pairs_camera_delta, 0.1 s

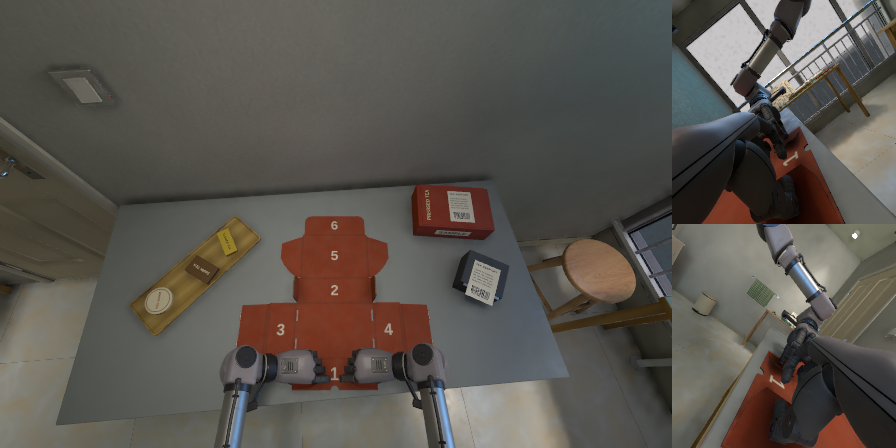R 42 403 789, -46 41 79, -89 -20 -41, 12, tips 16 26 107, 22 62 106, 5 44 68, -12 41 60, -27 39 55. L -47 404 788, 46 40 80, -89 21 40, 12, tips 16 -26 107, 22 -62 107, 5 -44 68, -12 -42 60, -27 -39 54. Base. Head 0 63. Camera 905, 0 -45 -89

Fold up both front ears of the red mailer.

R: position x=-2 y=+0 z=+1 rotation rx=+0.0 ry=-0.6 rz=+0.3 grip=+6 thumb thumb_x=-1 thumb_y=-3 thumb_z=+2 index index_x=+1 index_y=+8 index_z=+3 middle middle_x=+0 middle_y=+0 middle_z=+7 ring ring_x=+0 ring_y=-1 ring_z=+5 little little_x=+0 little_y=-1 little_z=+4 | L: position x=+2 y=+0 z=+1 rotation rx=+0.0 ry=+0.7 rz=-0.3 grip=+6 thumb thumb_x=-1 thumb_y=+3 thumb_z=+1 index index_x=+1 index_y=-8 index_z=+3 middle middle_x=+0 middle_y=+0 middle_z=+7 ring ring_x=+0 ring_y=+1 ring_z=+6 little little_x=+0 little_y=+1 little_z=+4 | base forward=+0 left=+0 turn_left=+0.0
